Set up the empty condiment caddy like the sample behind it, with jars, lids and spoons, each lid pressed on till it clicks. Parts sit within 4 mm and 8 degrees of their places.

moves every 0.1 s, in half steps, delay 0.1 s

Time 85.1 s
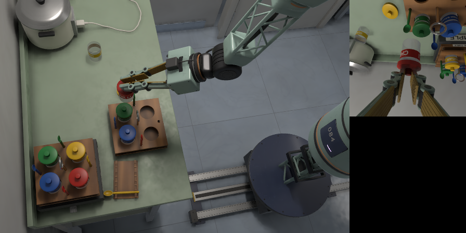C566 R498751387415553502498500400015e604594381

R602502461
R584530449
R558558437499498498500
R530578434499496498500
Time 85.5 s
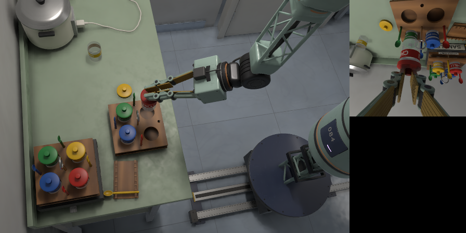C566 R515754379415552501499500400015e605592378

R512590435
R501588442
R496582453500498500500
R496564470
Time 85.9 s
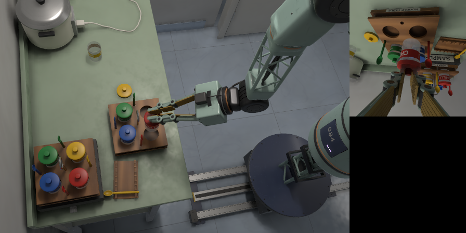C566 R517771366415553500501500400015e592607368

R500542485
R501522496
hold
hold
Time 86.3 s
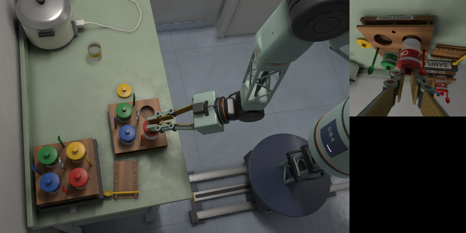C566 R517779364415553499501500400015e584617364

hold
hold
hold
R501504502
R502508501501500502500
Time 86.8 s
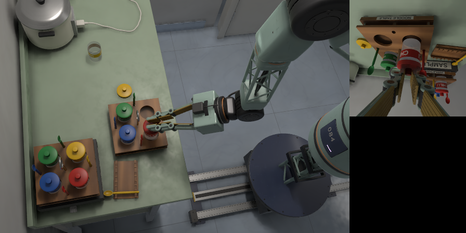C566 R517779364415553499501500400015e584617365

R502520501
R500528500499500502500
R498530501
R500526500
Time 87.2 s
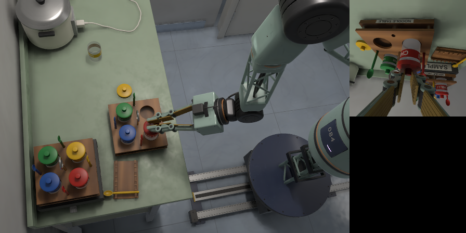C566 R517784364415552499501500400015e580623365

R500516500
R500512500
hold
hold
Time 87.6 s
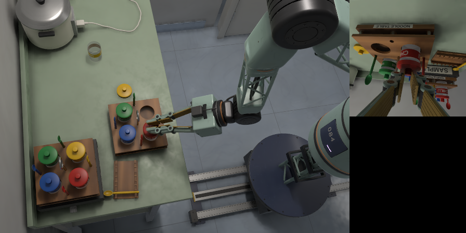C566 R517787364414552499502500400015e578626365

hold
R500502500500500500510
R500502500500500500509
hold
hold
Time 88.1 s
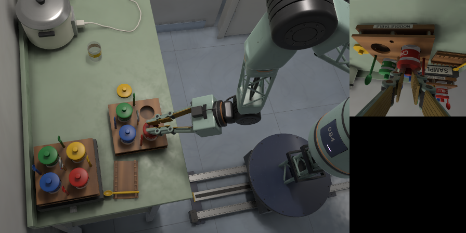C566 R517787364414552499502500400024e578626365

R502496499
R508484500
R513470517500502500500
R514460544500504500500
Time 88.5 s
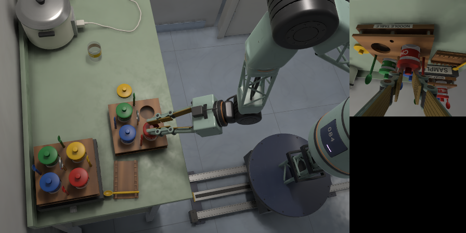C566 R518785364414552499501500400025e580623366

R507462573500506500500
R499474593499508498500
R485492601499510498500
R473508604500512500500
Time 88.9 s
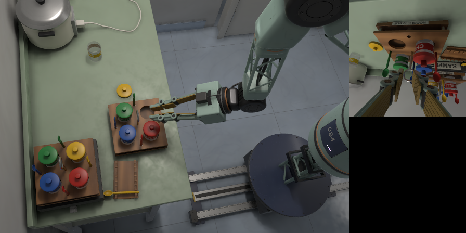C566 R519778380415552503496500400025e585616380

R464524598500512500500
R456532594500512500500
R448538588502512499500
R442544577501512498500
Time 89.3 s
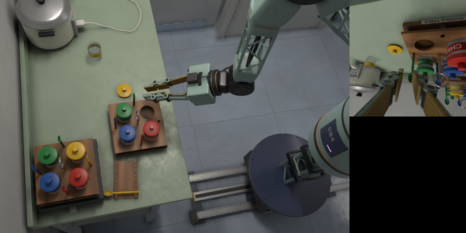C566 R512782397415552508490499401025e584620390

R437546558501510498500
R435544537502510499500
R449538517502508499500
R468528504
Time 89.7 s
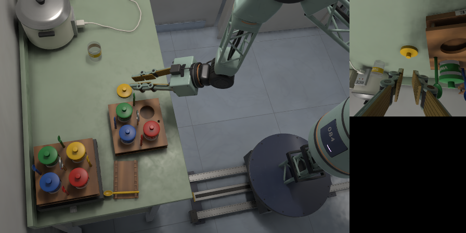C566 R498792411416553514483500401025e578631396

R487514499
R495506497
hold
hold
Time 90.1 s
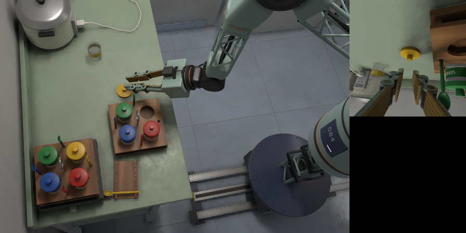C566 R495795411417553516482500402025e577633396

hold
R492520502
R485540504
R477552506
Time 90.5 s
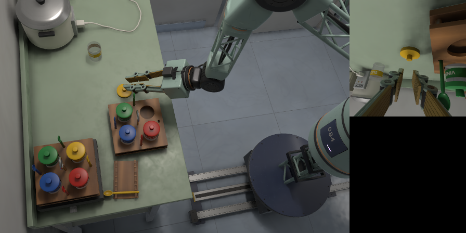C566 R494796411417553516482500402025e576634396

R476544504
R484534502
R490522503
R496508501
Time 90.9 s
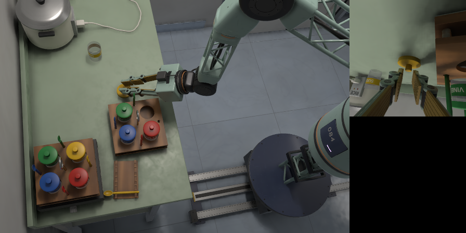C566 R489806412417553516482500402025e572645396

R498502501
hold
hold
R500500500498500501483
hold
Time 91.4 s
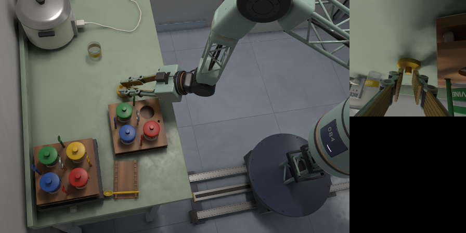C566 R489807412417553516482500402025e571645397

R500500500500500500500
hold
hold
hold
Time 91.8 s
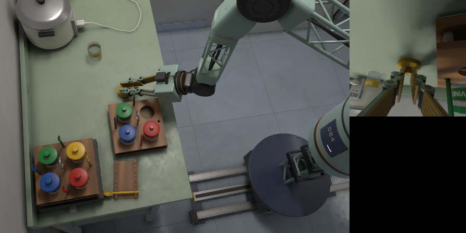C566 R489807412417553516482500402015e571645397

R500498500
R500486500
R499472502
R491454515
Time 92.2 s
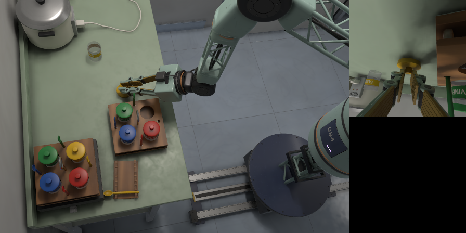C566 R489804412416553516482500402015e573642396

R478444528499502498500
R461442549
R449448565500502500500
R441454575
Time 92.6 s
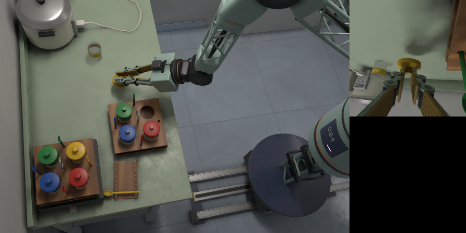C566 R482793421417553517480500402015e578633401

R440456578501502502500
R440458578501504502500
R438460578
R439464576501504502500
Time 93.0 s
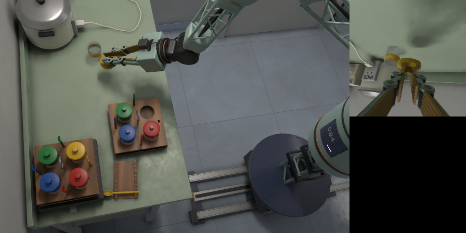C566 R471786435417553518479500402015e581631407

R441472575
R450492563
R461512549
R479520524501502504500
